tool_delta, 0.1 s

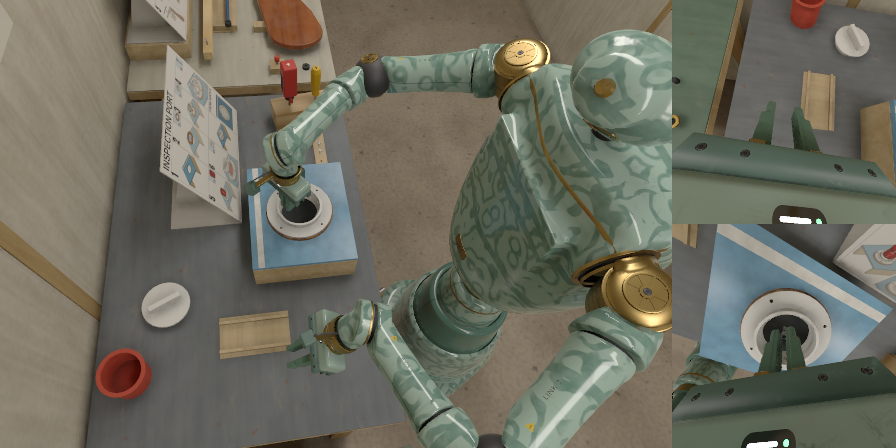R -54 915 572, 0 100 1, -73 -1 68, 8. L -22 916 208, -65 75 -11, -9 7 99, 24. Base. Camera 1091, 6 87 49, 100 -7 0

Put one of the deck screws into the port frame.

R508496504500501498492 L500501500 B500500500
